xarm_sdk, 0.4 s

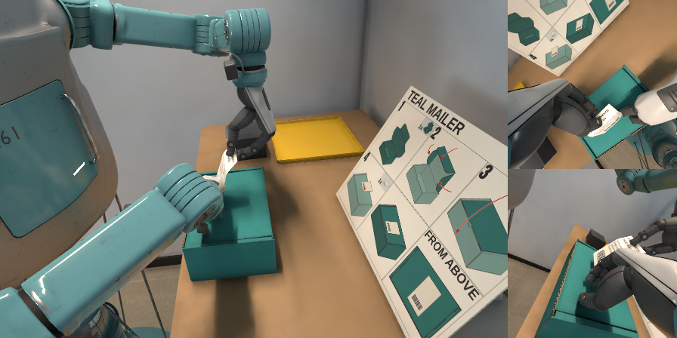R 358 83 104, -18 21 -96, -3 98 22, 23, tips 16 28 124, 21 66 125, 5 66 125. L 394 175 202, -61 -21 -77, -72 -26 64, 0, tips 15 -40 123, 20 -51 124, 4 -50 125. Base. Camera 603 -369 512, -26 82 -52, 96 25 -9
right.set_servo_cartesian([357.8, 83.4, 104.0, 167.2, -9.5, -175.8])
right.set_gripper_position(205)
right.move_thumb(16.3, 27.5, 124.0)
right.move_index(21.3, 66.0, 125.0)
right.move_middle(4.6, 65.5, 125.4)
left.set_servo_cartesian([394.4, 174.7, 202.4, 139.9, 0.2, -70.6])
left.set_gripper_position(0)
left.move_thumb(15.2, -39.6, 123.0)
left.move_index(20.3, -50.7, 123.8)
left.move_middle(4.3, -49.9, 124.6)
base.move(0.0, 0.0, 0.0)

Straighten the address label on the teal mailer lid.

right.set_servo_cartesian([362.3, 74.9, 124.6, 167.5, -9.8, -176.5])
right.set_gripper_position(285)
right.move_thumb(17.5, 20.7, 125.6)
right.move_index(21.4, 65.5, 125.2)
right.move_middle(4.6, 65.3, 124.6)
left.set_servo_cartesian([392.1, 173.2, 200.1, 138.1, -0.5, -70.9])
left.move_thumb(16.7, -51.1, 118.4)
left.move_index(20.0, -44.5, 121.2)
left.move_middle(4.7, -46.0, 122.3)
base.move(0.1, 0.0, 0.0)
